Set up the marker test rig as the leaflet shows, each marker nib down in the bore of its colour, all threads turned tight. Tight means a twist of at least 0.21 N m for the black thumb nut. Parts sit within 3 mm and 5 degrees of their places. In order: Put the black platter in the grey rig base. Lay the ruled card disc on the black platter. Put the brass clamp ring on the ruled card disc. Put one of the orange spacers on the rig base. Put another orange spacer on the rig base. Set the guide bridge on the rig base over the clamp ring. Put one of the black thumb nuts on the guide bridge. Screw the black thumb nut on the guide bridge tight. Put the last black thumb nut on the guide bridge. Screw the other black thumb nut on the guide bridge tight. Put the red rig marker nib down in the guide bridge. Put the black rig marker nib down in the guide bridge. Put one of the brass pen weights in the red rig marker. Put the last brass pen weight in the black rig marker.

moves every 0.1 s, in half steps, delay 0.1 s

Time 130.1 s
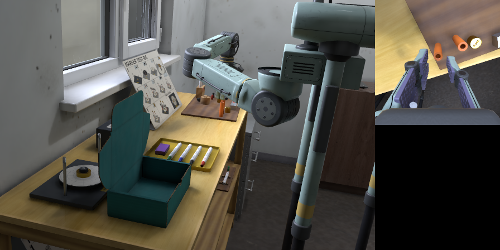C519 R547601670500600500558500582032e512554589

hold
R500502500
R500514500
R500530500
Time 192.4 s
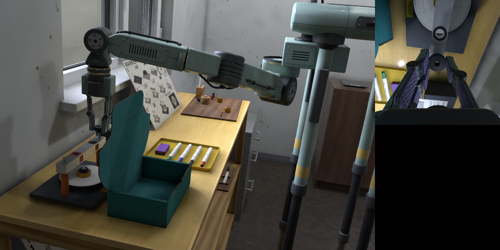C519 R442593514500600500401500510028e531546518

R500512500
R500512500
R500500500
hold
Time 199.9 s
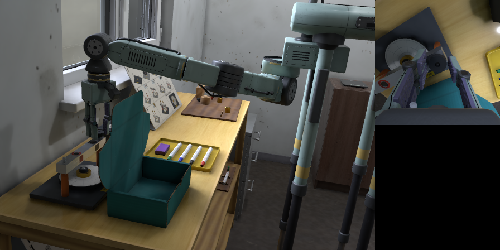C519 R442597513500600500560500580037e531552517

R500502500500388500500
R500498500500388500500
R500500500500386500500e500496500
R500500500500388500500
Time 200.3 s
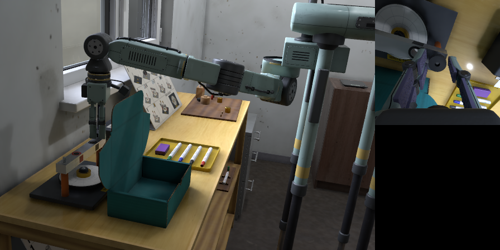C519 R442597514500600500485500599037e531551517

R500500500500388500500e502490501
R501500502500388500500
R500500500500390500500
R500500500500388500500e502492501
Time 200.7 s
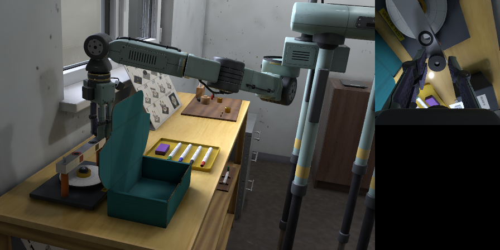C519 R442597514500600500425500566037e531550517

R500500500500390500500
R500498500500388500500
R500500500500388500500e503490503
R500500500500388500500
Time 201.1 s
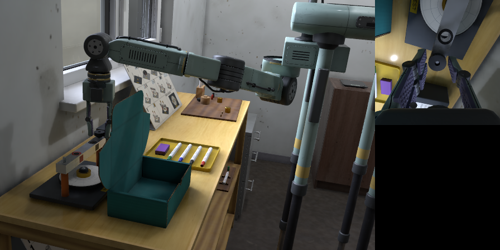C519 R442597514500600500400500494037e531549517

R500500500500388500500
R500500500500388500500e501492502
R499500498500396500484
R500498500500430500500
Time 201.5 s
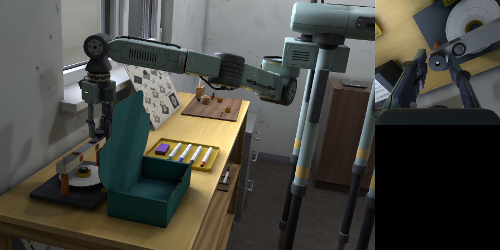C519 R442597514500600500442500418037e531547518

R500500500500468500500
R500502500500498500500
R500502500500520500500
R500502500500556500500e502500499
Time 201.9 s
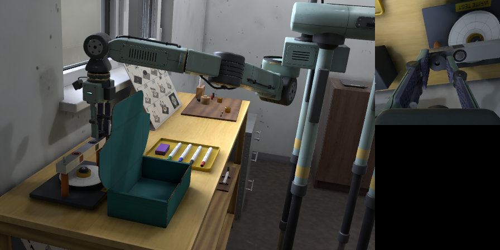C519 R442597513500600500460500408028e531546518

R500502500500590500500
R500502500500608500490
R500502500500610500500e501506498
R500502500500614500500
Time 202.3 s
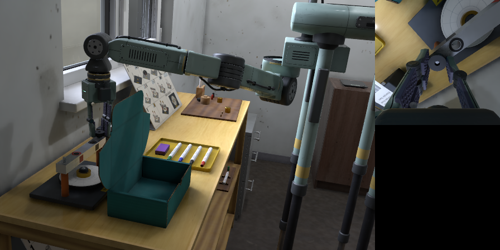C519 R442597514500600500414500450028e531547518

R500502500500612500500
R500502500500612500500e501506498
R500502500500612500500
R500502500500610500500
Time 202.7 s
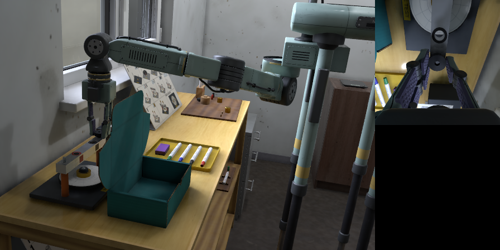C519 R442597514500600500404500526028e531549517

R499502498500614500500e501506498
R498502499500614500500
R498502499500614500500
R498502501500614500500e498508499
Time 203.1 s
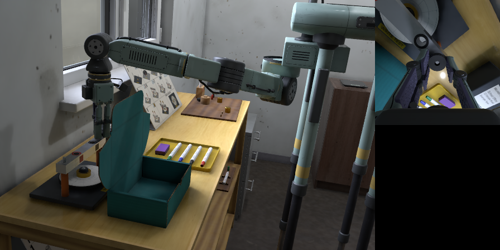C519 R442597514500600500452500588028e531550517

R498502501500610500500
R498502501500612500500
R498502501500610500500e498504501
R498502501502612499500
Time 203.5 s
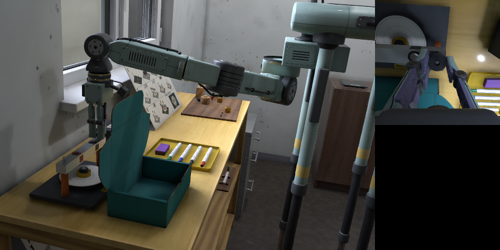C519 R442597514500600500529500596028e531552517

R498502501502614499500e499500502
R498502501500612500500
R498502501500614500500
R498502501500612500500e498508499
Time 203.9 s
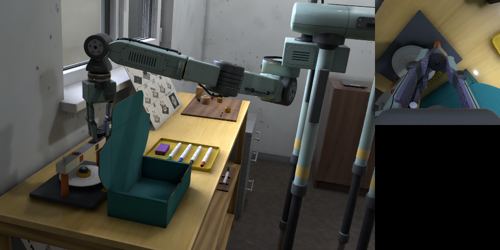C519 R442597513500600500589500547028e531552517

R498502501500614500500
R499502502502612499500e496504501
R499502502502610499500
R499502502500614500500e500500500
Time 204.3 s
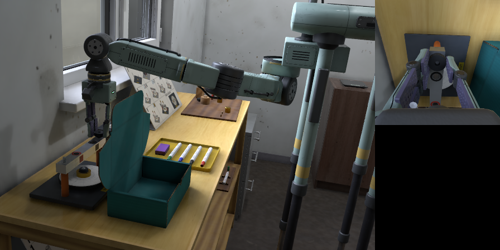C519 R442597513500600500595500469028e531554517

R499502502500614500500
R499502502500614500500
R499502502500604500500e500502500
R501502502500568500500
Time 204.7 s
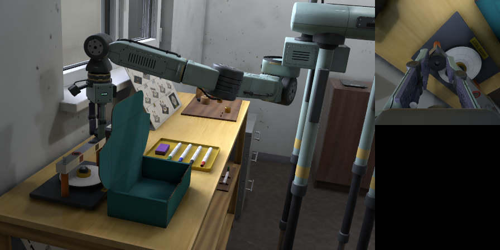C519 R442597513500600500544500410028e530555516

hold
hold
hold
R500500500500500500500
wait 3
R501500502500502500510
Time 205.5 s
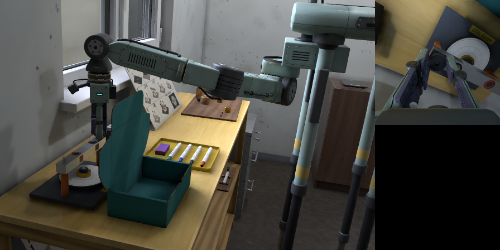C519 R442597513500600500525500403028e531554516

R501500502500504500509
R501502502500494500500
R500500500500476500500
R500500500500442500500
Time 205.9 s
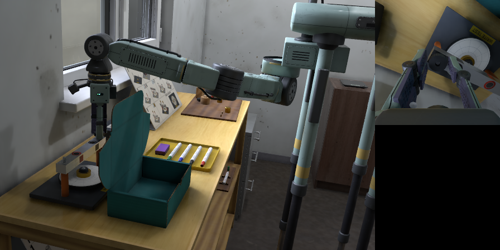C519 R442597514500600500527500404037e531555516

R500500500500410500500e496498501
R500500500500392500500
R500500500500388500500e501490502
R500500500502386499500
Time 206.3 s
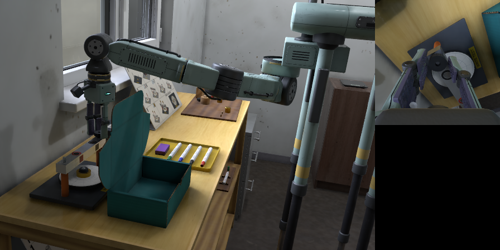C519 R442597514500600500579500438037e531555516

R499500498500388500500
R500500500500390500500e498498501
R500500500500388500500
R500500500500390500500e502492501
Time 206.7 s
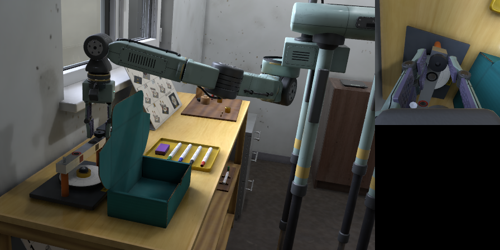C519 R442597514500600500600500503037e531554517

R500502500500388500500
R500500500500388500500
R500498500500390500500e502492501
R500500500500388500500
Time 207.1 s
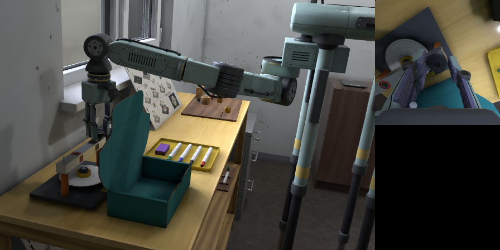C519 R442597514500600500561500580037e531553517

R500500500500388500500
R500500500500388500500e502492501
R500500500500388500500
R500498500500388500500
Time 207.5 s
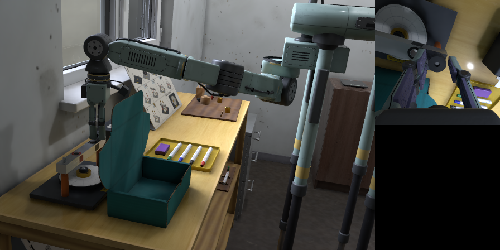C519 R442597514500600500485500599037e531552517

R500500500501390502500e499496498
R500500500500390500500
R502500499500388500500e504488501
R500500500500388500500
